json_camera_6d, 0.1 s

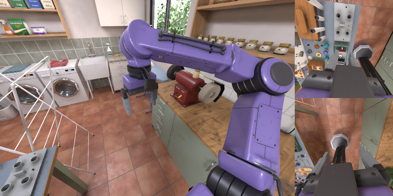R -24 28 382, 0 80 59, 86 -30 41, 94. L -688 221 357, 0 80 59, 95 -19 25, 34. Base. Camera 744, 0 -80 -59
{"right": {"position": [-0.024, 0.028, 0.382], "rotation": [-0.507, -0.513, 0.692, 0.862, -0.300, 0.409], "gripper": 0.094}, "left": {"position": [-0.688, 0.221, 0.357], "rotation": [-0.316, -0.564, 0.763, 0.949, -0.186, 0.255], "gripper": 0.034}, "base": [0.000, 0.000, 0.000]}

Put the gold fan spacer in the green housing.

{"right": {"position": [-0.025, 0.028, 0.382], "rotation": [-0.507, -0.513, 0.693, 0.862, -0.301, 0.408], "gripper": 0.094}, "left": {"position": [-0.690, 0.222, 0.357], "rotation": [-0.315, -0.564, 0.763, 0.949, -0.188, 0.253], "gripper": 0.034}, "base": [-0.027, 0.001, -0.077]}
